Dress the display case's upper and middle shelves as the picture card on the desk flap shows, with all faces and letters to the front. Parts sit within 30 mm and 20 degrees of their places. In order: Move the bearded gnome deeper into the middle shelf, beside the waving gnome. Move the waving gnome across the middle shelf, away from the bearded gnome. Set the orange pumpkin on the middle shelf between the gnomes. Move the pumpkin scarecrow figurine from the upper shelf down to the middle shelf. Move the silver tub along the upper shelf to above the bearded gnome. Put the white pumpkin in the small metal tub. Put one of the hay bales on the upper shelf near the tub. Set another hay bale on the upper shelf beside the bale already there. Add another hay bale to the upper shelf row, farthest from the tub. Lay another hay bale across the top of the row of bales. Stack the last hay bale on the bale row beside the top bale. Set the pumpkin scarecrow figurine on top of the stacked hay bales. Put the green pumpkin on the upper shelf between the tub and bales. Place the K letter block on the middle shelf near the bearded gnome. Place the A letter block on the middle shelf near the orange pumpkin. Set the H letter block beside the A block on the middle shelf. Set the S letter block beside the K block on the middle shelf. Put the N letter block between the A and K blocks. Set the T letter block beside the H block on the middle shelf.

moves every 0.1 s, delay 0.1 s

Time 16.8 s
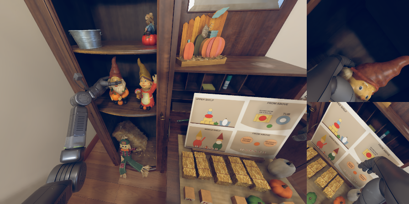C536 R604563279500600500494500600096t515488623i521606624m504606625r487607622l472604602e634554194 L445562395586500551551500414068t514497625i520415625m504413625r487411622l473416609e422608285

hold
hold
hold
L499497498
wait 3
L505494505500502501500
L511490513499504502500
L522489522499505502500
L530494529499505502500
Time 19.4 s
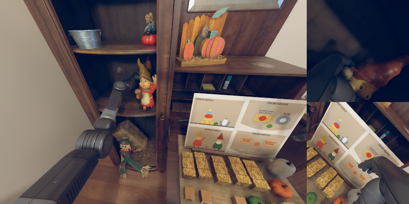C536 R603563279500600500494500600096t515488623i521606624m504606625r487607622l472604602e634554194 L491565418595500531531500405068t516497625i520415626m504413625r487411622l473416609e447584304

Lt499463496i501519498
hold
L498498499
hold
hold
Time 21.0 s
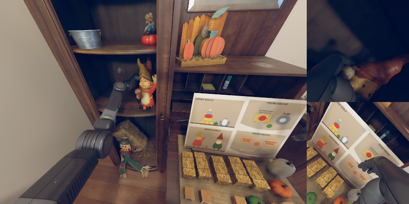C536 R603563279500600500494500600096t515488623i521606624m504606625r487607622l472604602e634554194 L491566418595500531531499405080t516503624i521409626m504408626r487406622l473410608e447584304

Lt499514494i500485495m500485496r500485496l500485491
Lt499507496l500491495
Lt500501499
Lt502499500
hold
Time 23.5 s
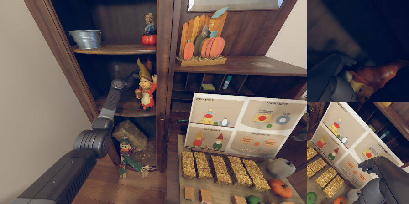C536 R603563279500600500494500600096t515488623i521606624m504606625r487607622l472604602e634554194 L488562417595500531531500405096t515518619i521388621m504387622r487387618l472390599e446584304

hold
hold
L498498498t500501500i500502501r500501500
L491495498501498499500t500497503i500506504m500505503r500505503l500504503
L481492496501496499500
L468493493500494500500t500494503m500505503r500504503l500504503
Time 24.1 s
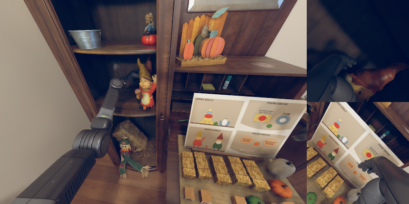C536 R603563279500600500494500600096t515488623i521606624m504606625r487607622l472604602e633554194 L486561417595500531531500405096t515518620i521390622m504388622r487389619l472391599e444584304

L459495488499494502500t500494502i500502501m500501500
L459495479499496504500t500489503i500505502m500502500r500502500e464519488
L467492468498499506500t500498500i500498499m500501500r500501500e460521484
L479492456498500507500t500496501i500500499m500502501e465525480
L490492449497498507500t500505499i500498500m500500501
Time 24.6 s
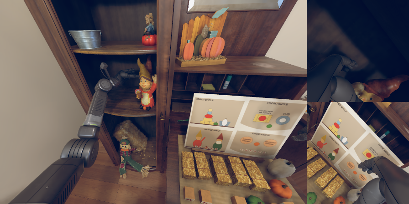C536 R603563279500600500494500600096t515488623i521606624m504606625r487607622l472604602e634554194 L469558408592506538538500408096t515508624i521395624m504394625r487393621l472395602e428595297

L503495448497495508500
L513498448497493508500
L518500452496492508500
L518499457496492507500
L514498466496493505500
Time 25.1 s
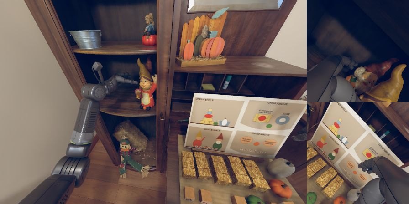C536 R604563279500600500494500600096t515488623i521606624m504606625r487607622l472604602e634554194 L471557386587519546547501412096t515512623i521395624m504393626r487393622l472395602e425606289

L510499477497495503500
L505499488
hold
hold
hold
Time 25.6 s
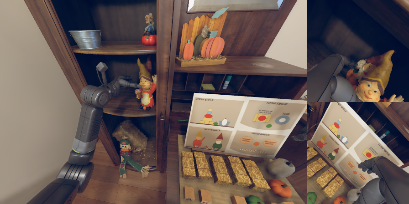C536 R603563279500600500494500600096t515488623i521606624m504606625r487607622l472604602e634554195 L475558376582525552554500416096t515512623i521395624m504393626r487393622l472395602e428609287

hold
hold
hold
L500500500500500501500
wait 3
L507501504
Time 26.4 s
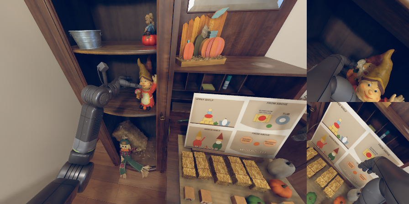C536 R604563279500600500494500600096t515488623i521606624m504606625r487607622l472604602e634554194 L475558377582526552553500415096t515512623i521395624m504393626r487393622l472395602e428609287

L515504510
L522506514
L522506514e509495506
L520506513e502493506
L517505511e502493506
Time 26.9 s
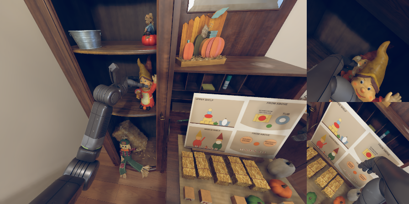C536 R604563279500600500494500600096t515488623i521606624m504606625r487607622l472604602e633554194 L484560382582526551553500415096t515512623i521395624m504393626r487393622l472395602e432608289

L515504509e504495505
L512503507e504495504
L507502504e501497503
Le500498501
hold
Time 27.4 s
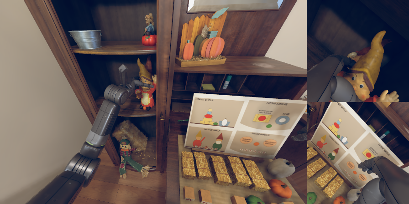C536 R603563279500600500494500600096t515488623i521606624m504606625r487607622l472604602e634554194 L490563386582526551553500415096t515512623i521395624m504393626r487393622l472395602e433605292

L498498499
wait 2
Lt500497501i500501501m500503500r500503500l500502501
Lt500492501i500506501m500509499r500508500l500506503
Lt500489501i500511501m500511500r500512500l500508504
Lt500490501i500504501m500512500r500512500l500505503
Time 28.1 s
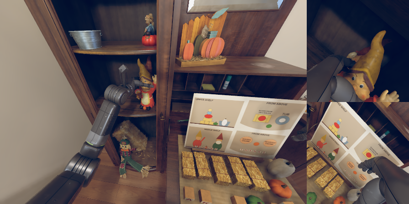C536 R603563280500600500494500600096t515488623i521606624m504606625r487607622l472604602e634554194 L490563386582526552553500415092t515506624i521399626m504400625r487399622l472400604e433605292

Lt500489500i500495498m500512500r500512500l500502501
Lt500488500m500512500r500512500l500502501
Lt500489500i500496499m500499500r500512500l500506503
Lt501488501i500509502m500502500r500497500l500504502
Lt501473498i500518503m500507499
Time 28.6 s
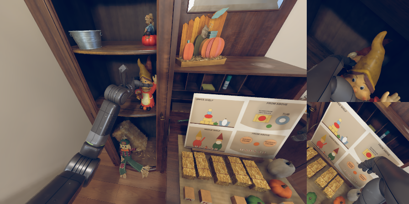C536 R603563280500600500494500600096t515488623i521606624m504606625r487607622l472604602e634554194 L490563386582526552553500415079t515497624i521396625m504409626r487413622l472405607e433605291

Lt502462495i500522503m500512499r501498500
Lt501465495m500514499r501507500
Lt501464494i500516500m500517498l500502501
L499498500
L499494500t501463493r501507500
L499490499i500513500
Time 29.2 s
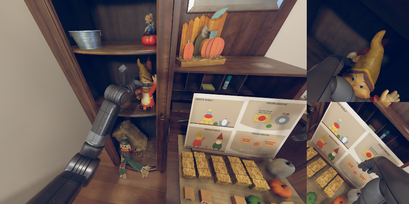C536 R603563280500600500494500600096t515488623i521606624m504606625r487607622l472604602e634554195 L490563386582526552553500415070t516493625i521408626m504408625r487410622l472409609e433605292

L498488499
L498488498
L498491498
hold
hold
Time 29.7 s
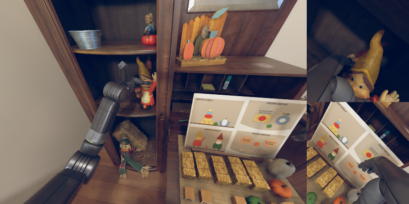C536 R603563279500600500494500600096t515488623i521606624m504606625r487607622l472604602e634554194 L490559386582526552553500415070t515493625i521409626m503408625r487410622l472410609e433603293

L499498499
hold
L497496494502498498500
L492494486505495494500e498512491
L484493476507492490500e494522482
L476494468509491488500e494530474
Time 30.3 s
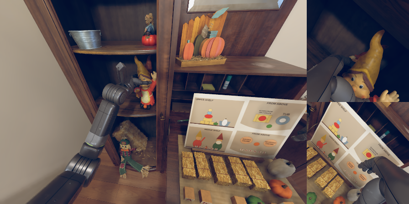C536 R603563279500600500494500600096t515488623i521606624m504606625r487607622l472604602e633554194 L488558383580520556557501418070t515493625i521409626m503408625r487410622l472410609e433605291

L469495464510490486500e497534467
L463497465511490485500
L457497476510491487500
L451497492507492490500
L447496508505492492500e486505489
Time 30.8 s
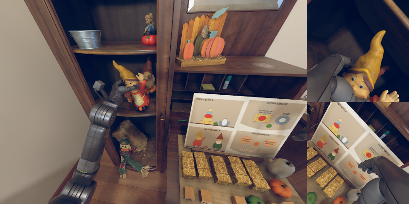C536 R603563279500600500494500600096t515488623i521606624m504606625r487607622l472604602e634554195 L471556370572493569569499428070t515493625i521409626m503408625r487410622l472410609e431620276

L447497520504492494500e486498498
L451498530503491497500e488493506
L456498537501491499500
L463499544498493502500
L471499549496495505500
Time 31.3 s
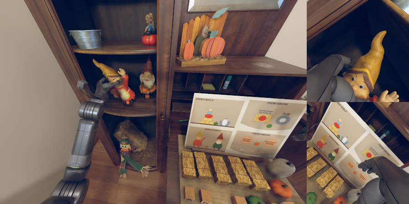C536 R604563279500600500494500600096t515488623i521606624m504606625r487607622l472604602e634554194 L448555383561486578578497438070t514493625i521409626m503408625r487410622l472410609e425618276

L478499553494498507500
L484499553493500508500e488461531
L487499552491501508500e489456531
L489499550490501509500e493452530
L490499547489502510500
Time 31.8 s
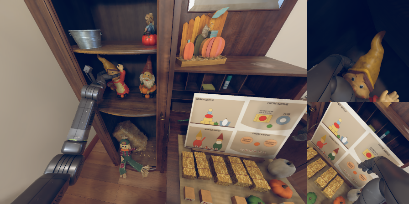C536 R604563279500600500494500600096t515488623i521606624m504606625r487607622l472604602e634554194 L439556409561503579579500439070t514493625i521409626m503408625r487410622l472410609e420602290

L492501542488502510500i499513501m502516499r500507500
L494503533488502509500
L497506518491501506500
L499508506495501504500
L500509500
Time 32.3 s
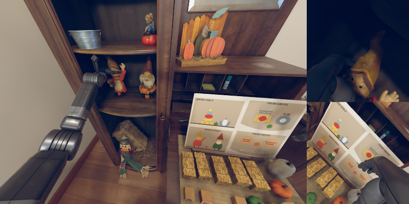C536 R604563279500600500494500600096t515488623i521606624m504606625r487607622l472604602e634554194 L435560425561524575578500437070t514493625i520408626m504407625r486410622l472410609e421581301

L500506499499500501500
hold
hold
hold
hold
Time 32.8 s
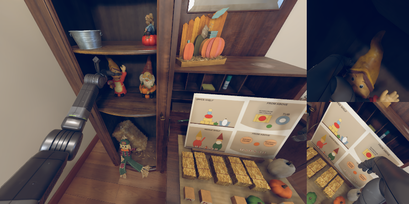C536 R604563279500600500494500600096t515488623i521606624m504606625r487607622l472604602e634554194 L436563426561526575577500437070t515493625i520408626m504407625r487410622l472410609e421581301

L499501499t501472497i500510501m501513499r501505500
Lt500491500i500504501m500504500r500502500
Lt499500500i500499500m500499500r500499500
Lt499501500r500498500l500499499
Lt500501500i499498500m500498500r500497500l500498499
Lt500501500i499497500m500497500r500497500l500496499
Lt499505500i500494500m500494500r500495500l500493498
